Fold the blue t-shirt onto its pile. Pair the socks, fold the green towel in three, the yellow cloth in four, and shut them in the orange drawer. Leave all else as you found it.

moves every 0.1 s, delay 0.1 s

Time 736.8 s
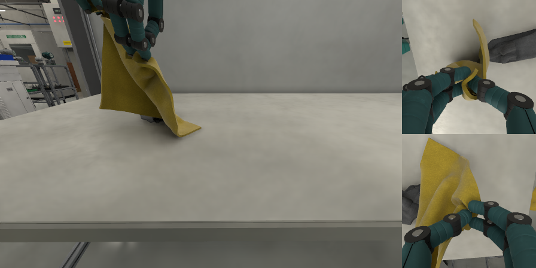C525 R477489315473596507484503401000t500495641i512507645m488506644e565455308 L446471336526596493490510599000t500506642i512494644m488491645e388437284 E500525

R519474501500496505500 L501488494504502505500e502488497
R518474502500496504500t500520488 L501488494502502506500
R516475504499496503500t500515491i500486493m500485492 L501489494501503507500
R515477508499496503500t500490507i500505504m500505504 L501491495501503507500
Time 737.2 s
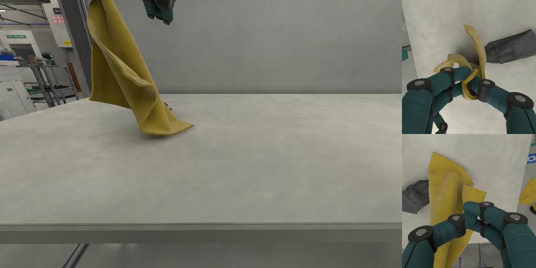C525 R484480315466594506489502401000t500501638i512501642m488502642e572453306 L446466334519598497492505600000t500506642i512494644m488491645e389433284 E500525

R509485507t500492507i500503504m500503504 L500493497
R503495502t500494506i500502503m500501503 L500498498
Rt500500501i500497499m500496499
Rt500511494i500488494m500487494
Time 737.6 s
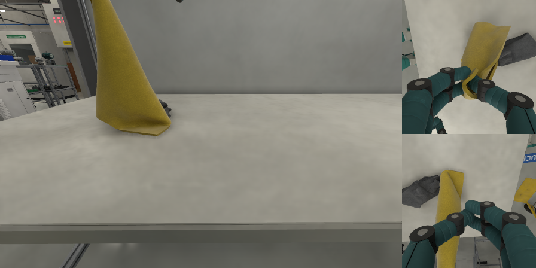C525 R488473318463593504493501400000t500499643i512504646m488505647e576451306 L446464332513599497495504600000t500506642i512494644m488491645e390432284 E500525

Rt500504498i500493497m500493496
Rt500497501i500499500m500498499
R500500500t500496502i500501500m500499500
Rm500499500
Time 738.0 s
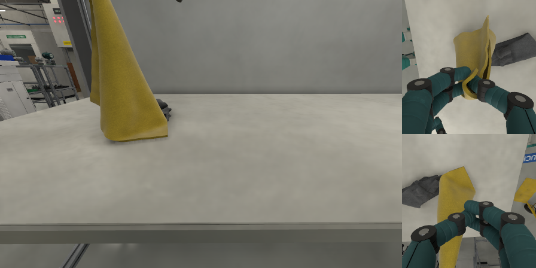C525 R488473318463593504492501400000t500499642i512502646m488503646e575451306 L446464332513599497495504600000t500506642i512494644m488491645e390432284 E500525

Rt500497501
Rm500499499
Rt500497501
Rt500497501i500501500
